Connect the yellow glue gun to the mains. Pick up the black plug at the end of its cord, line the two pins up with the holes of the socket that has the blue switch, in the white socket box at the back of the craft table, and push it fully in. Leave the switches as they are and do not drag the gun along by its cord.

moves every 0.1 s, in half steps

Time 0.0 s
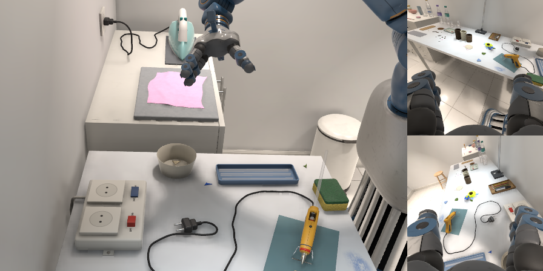C532 R513601481501543410405528512114t500428616i515570617m485570617e565528504 L688617408417539460452488587114t500572616i515429617m485429617e737520446

hold
R500502498505498505500t500505500i500494500m500494500
R499506492516494512500t500511500i500488500m500488500
R498510486527486520500t500511500i500489500m500489500
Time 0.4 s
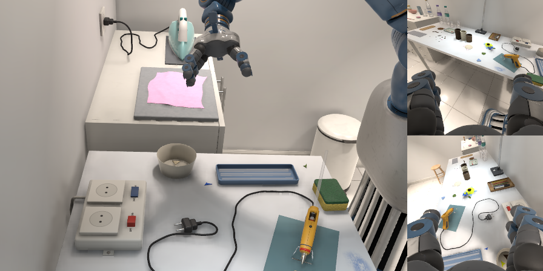C532 R512601480501548412403523511108t500433617i515564618m485564618e566527502 L688617408417539460452488587114t500572616i515429617m485429617e737520446

R497516479538480528500t500510499i500490499m500490499
R497524475546474535500t500510499i500490499m500490499
R498530473547470539500t500511500i500489500m500489500
R496536471547464541500t500511500i500488500m500488500
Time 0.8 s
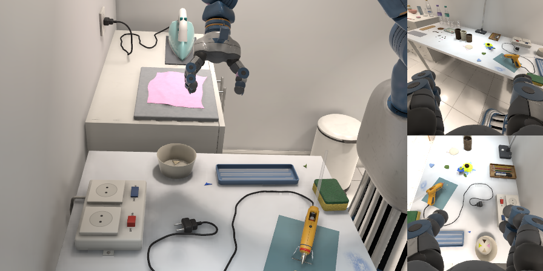C532 R512607475500573432400496495083t500446616i515552617m485552617e572521496 L688617408417539460452488587114t500572616i515429617m485429617e737520446

R496538469545460541500t500512500i500488500m500488500
R498542469541456538500t500511500i500488500m500488500
R498546469539454538500t500512500i500488500m500488500
R497552467535450537500t500503499i500497499m500497499
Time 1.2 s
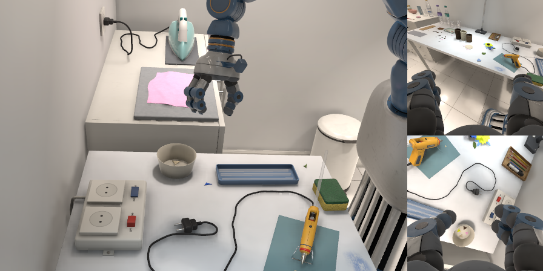C532 R511617467492591460416472454054t500460616i515537618m485537618e575518490 L688617408417539460452488587114t500572616i515429617m485429617e737520446

R497554467531446535500t500513496i500489497m500489497
R496558469530444533500t500504500i500496500m500496500
R498560469526442530500t500509498i500493499m500493499
R499560467522438527500t500516494i500486496m500486496
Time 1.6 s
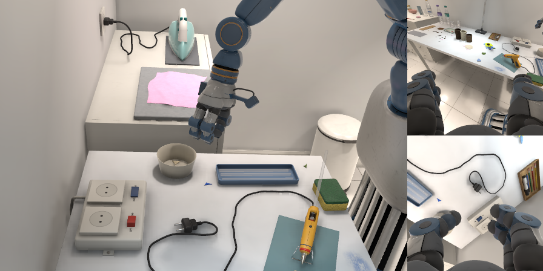C532 R511630460484595474453469417040t500468614i515531616m485531616e572522486 L688617408417539460452488587114t500572616i515429617m485429617e737520446

R496562469521438525500t500498501i500501501m500501501
R494564471519436523500
R494566473519434523500
R495564475517434523500
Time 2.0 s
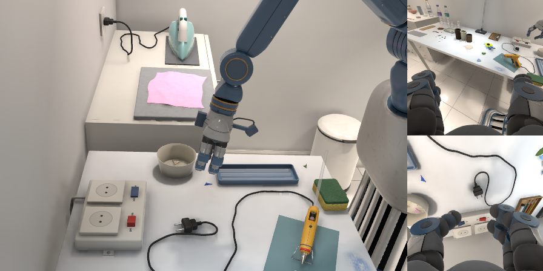C532 R510645453478595478504479402043t500466616i515532617m485532617e565530482 L688617408417539460452488587114t500572616i515429617m485429617e737520446

R493560477515436520500
R493554481514440518500
R492546485512448514500
R495534491508458511500
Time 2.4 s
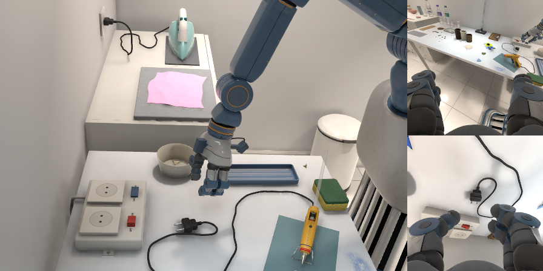C532 R508656449476594478547491412045t500465616i515533617m485533617e558539481 L688617408417539460452488587114t500572616i515429617m485429617e737520446

R495522495507470509500
R496512497503484505500
R500504498502494502500
hold
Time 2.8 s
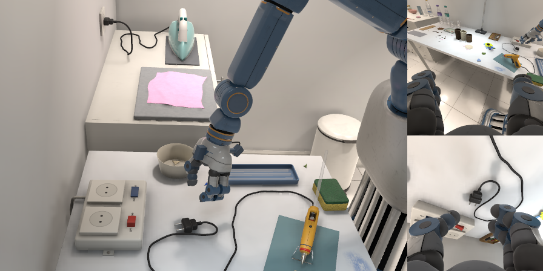C532 R507659448475594477557495418045t500465616i515533618m485533618e557542481 L688617408417539460452488587114t500572616i515429617m485429617e737520446

hold
hold
hold
R498508500
R497520495
